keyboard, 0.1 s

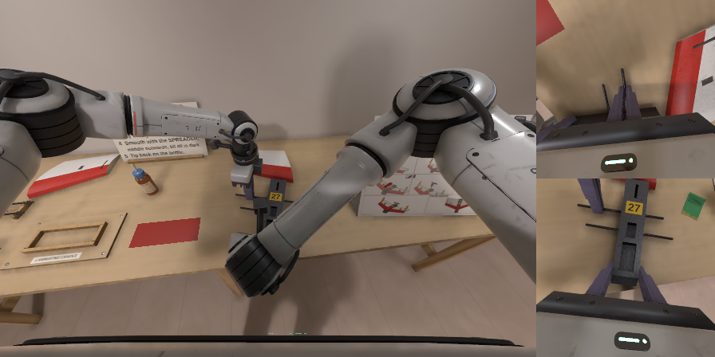R 1 485 195, 8 88 47, 99 0 -17, 55. L -61 488 356, 0 100 0, 16 0 99, 5. Base. Head 0 49. Camera 508, 0 75 66, 100 0 0

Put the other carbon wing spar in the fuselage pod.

R> x1 L> d7 s1 x4
